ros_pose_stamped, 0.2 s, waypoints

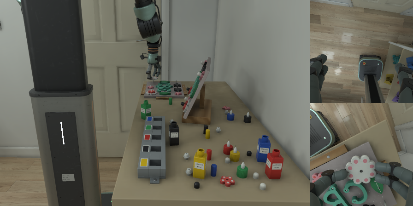R 440 -355 42, 4 0 -100, 88 -47 4, 46, tips 0 -32 130, 12 31 131, -12 31 131. L 579 188 287, 0 0 -100, 0 -100 0, 126, tips 0 75 145, 12 -74 147, -12 -74 147. Base. Camera -1062 -294 420, 94 -4 -33, -5 -100 0
right_pose: {position: {x: 0.4400, y: -0.3549, z: 0.0424}, orientation: {x: 0.856, y: 0.516, z: 0.016, w: 0.011}}
right_gripper: {position: 0.0461}
right_thumb: {thumb_x: 0.0000, thumb_y: -0.0324, thumb_z: 0.1300}
right_index: {index_x: 0.0115, index_y: 0.0306, index_z: 0.1305}
right_middle: {middle_x: -0.0115, middle_y: 0.0308, middle_z: 0.1307}
left_pose: {position: {x: 0.5787, y: 0.1877, z: 0.2867}, orientation: {x: -1.000, y: 0.000, z: 0.001, w: 0.001}}
left_gripper: {position: 0.1261}
left_thumb: {thumb_x: 0.0000, thumb_y: 0.0751, thumb_z: 0.1454}
left_index: {index_x: 0.0115, index_y: -0.0741, index_z: 0.1465}
left_middle: {middle_x: -0.0115, middle_y: -0.0741, middle_z: 0.1465}
base: {forward: 0.0000, left: 0.0000, turn_left: 0.000}

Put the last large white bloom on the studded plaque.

right_pose: {position: {x: 0.4398, y: -0.3543, z: 0.0394}, orientation: {x: 0.856, y: 0.516, z: 0.016, w: 0.010}}
right_gripper: {position: 0.0308}
right_thumb: {thumb_x: 0.0000, thumb_y: -0.0274, thumb_z: 0.1279}
right_index: {index_x: 0.0115, index_y: 0.0265, index_z: 0.1296}
right_middle: {middle_x: -0.0115, middle_y: 0.0274, middle_z: 0.1295}
left_pose: {position: {x: 0.5788, y: 0.1875, z: 0.2866}, orientation: {x: -1.000, y: 0.000, z: 0.001, w: 0.001}}
base: {forward: 0.0000, left: -0.0001, turn_left: 0.000}
